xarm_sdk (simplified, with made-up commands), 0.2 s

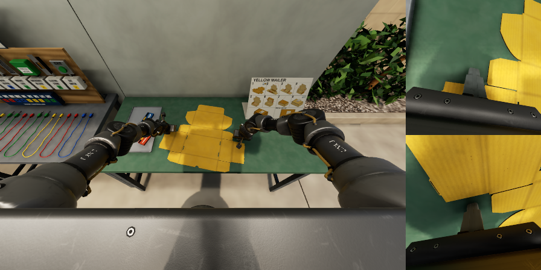R 626 -250 17, 34 -2 -94, 20 98 5, 0. L 721 216 19, 59 -19 -78, -21 -98 8, 0. Base. Head 0 56. Camera 121 0 812, 56 0 -83, 0 -100 0
right.set_servo_cartesian([626.2, -249.8, 17.2, 176.7, 19.5, 167.3])
right.set_gripper_position(0)
left.set_servo_cartesian([720.9, 216.2, 19.1, 174.3, -37.9, -8.4])
left.set_gripper_position(0)
base.move(0.0, 0.0, 0.0)
head.move(-0.1, 56.0)

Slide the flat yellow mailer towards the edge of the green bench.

right.set_servo_cartesian([626.4, -249.9, 15.0, 176.7, 19.6, 167.3])
left.set_servo_cartesian([720.9, 216.1, 16.1, 174.3, -37.9, -8.4])
base.move(0.1, 0.0, 0.0)
